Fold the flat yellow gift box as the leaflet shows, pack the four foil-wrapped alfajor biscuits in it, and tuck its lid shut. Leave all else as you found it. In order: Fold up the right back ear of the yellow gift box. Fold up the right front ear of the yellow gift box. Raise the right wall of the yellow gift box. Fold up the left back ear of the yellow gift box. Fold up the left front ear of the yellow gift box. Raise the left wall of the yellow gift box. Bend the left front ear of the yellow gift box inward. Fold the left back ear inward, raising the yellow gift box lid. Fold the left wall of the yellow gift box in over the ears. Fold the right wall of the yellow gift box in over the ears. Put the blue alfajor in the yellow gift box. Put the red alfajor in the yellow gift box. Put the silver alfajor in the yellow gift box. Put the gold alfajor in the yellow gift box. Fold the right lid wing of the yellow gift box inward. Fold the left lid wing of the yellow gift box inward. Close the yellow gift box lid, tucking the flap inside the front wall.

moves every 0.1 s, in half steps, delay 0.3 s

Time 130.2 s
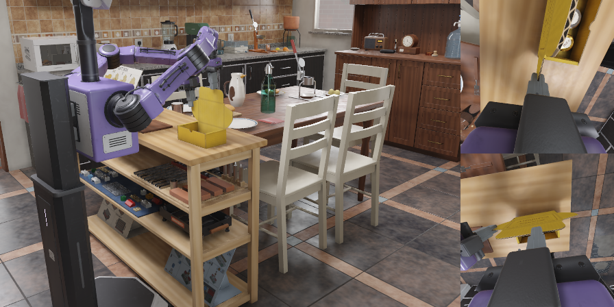C518 R481582732510599510568500427000e467540644 L454607760513598484427498432002e365549753

R463530467
R465540469
R469548471 L500500500
R475556477
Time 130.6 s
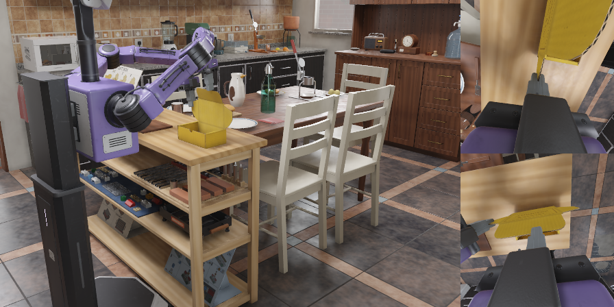C518 R476583728511599510568500427000e470538638 L454607760513598484426499432002e365549753

R483560483
R490562490e516518497
R496550496e514518503
R502498502e500504504
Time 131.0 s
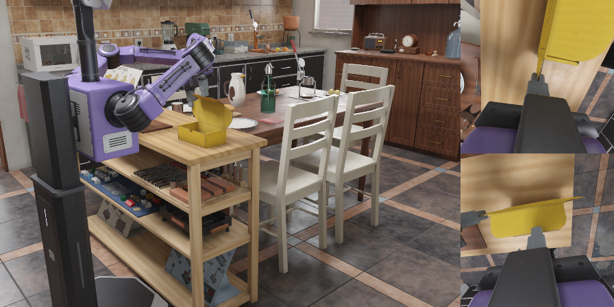C518 R471590722511599510568500427000e473537633 L454607760513598484427499432002e365549753

R510438502498498500500e486484503
R528406493496482500500e488482494
R549408478494462498500e503490484
R570438455492438498500e525508465
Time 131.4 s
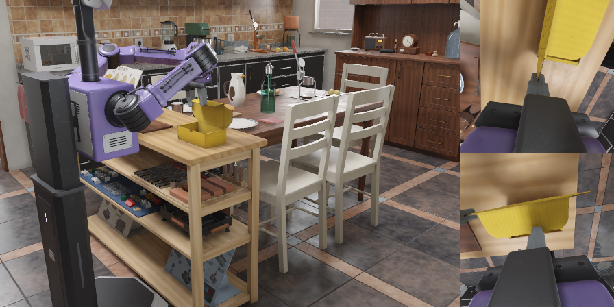C518 R470595722510599510568500427000e474538633 L454607760513598484427498432002e365549753

R585466437490422498510e542524450
R589490429492412498507e552538442
R585504433494408500513e552548444
R578518445498406504500e550556450
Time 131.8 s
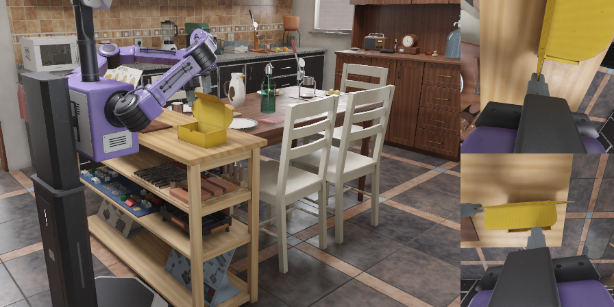C518 R478582718509599509583498444000e476538629 L454607760513598484427498432002e365549753

R572530455500406508518e546566462
R568540463504406510500
R563548468506408512503
R555568482508410510500
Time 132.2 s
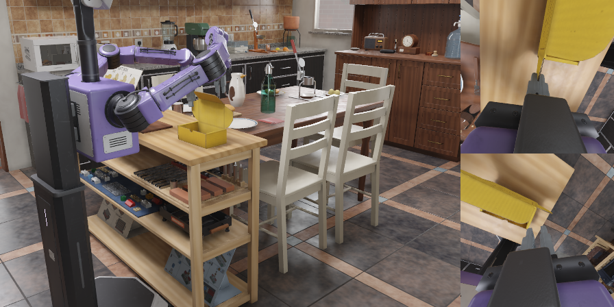C518 R492582708504599510600497492026e485547620 L454607760513598484427498432002e365549753

R542588496512416510500
R528594507512430506500e520580505
R518584513512448504500e514568505
R510556510508468502500
